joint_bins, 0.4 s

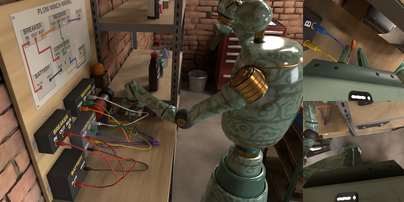R joints 131 36 -66 136 -98 118 -133, 264 -105 418, 32 12 -94, 35 -94 0, 6. L joints 49 0 -9 68 61 -121 -2, 605 148 61, 18 -25 -95, -82 -57 0, 26. Torso joints 355. Base. Camera 64 1118 794, 35 -79 -50, -92 -40 0

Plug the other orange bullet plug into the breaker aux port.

128 128 128 128 128 128 128 19 124 131 126 118 125 163 97 52 128 128 128 128
